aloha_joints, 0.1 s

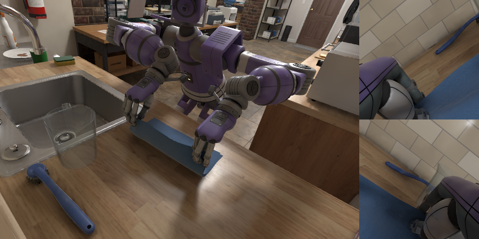R joints 132 -7 -95 84 -130 85 -88, 555 184 82, 24 1 -97, 97 5 25, 0, tips 20 47 121, 21 61 127, 4 54 125, -12 49 122. L joints 2 93 33 110 68 -48 34, 542 419 81, 24 2 -97, -97 -5 -24, 0, tips 15 -33 124, 21 -48 125, 8 -49 124, -13 -49 123. Torso joints 360. Camera 912 606 472, -67 -48 -56, -64 76 11
[0.037, 1.623, 0.581, 1.914, 1.189, -0.831, 0.588, 0.00, 0.015, -0.033, 0.124, 0.021, -0.048, 0.125, 0.008, -0.049, 0.124, -0.013, -0.049, 0.123, 2.302, -0.121, -1.660, 1.472, -2.275, 1.475, -1.529, 0.00, 0.020, 0.047, 0.121, 0.021, 0.061, 0.127, 0.004, 0.054, 0.125, -0.012, 0.049, 0.122, 0.360]

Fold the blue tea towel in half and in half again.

[0.089, 1.442, 0.632, 2.026, 1.084, -0.906, 0.552, 0.00, 0.020, -0.072, 0.105, 0.018, -0.028, 0.114, 0.005, -0.039, 0.119, -0.012, -0.047, 0.122, 2.276, -0.110, -1.633, 1.589, -2.375, 1.572, -1.462, 0.00, 0.020, 0.073, 0.106, 0.020, 0.035, 0.115, 0.005, 0.044, 0.119, -0.012, 0.049, 0.122, 0.359]
